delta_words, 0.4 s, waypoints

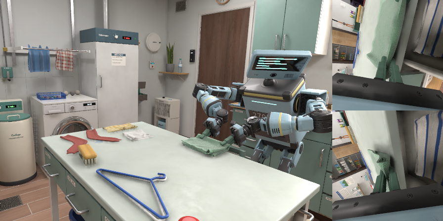R 220 415 1303, -64 50 -59, 38 87 32, 8. L 314 413 1191, -83 47 -31, 38 87 31, 8. Base. Camera 1300, 1 20 98, 100 -3 0

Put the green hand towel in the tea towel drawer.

R up 2 away 1 tipaway 0 close 8 L right 0 tipaway 0 close 8 B500500500
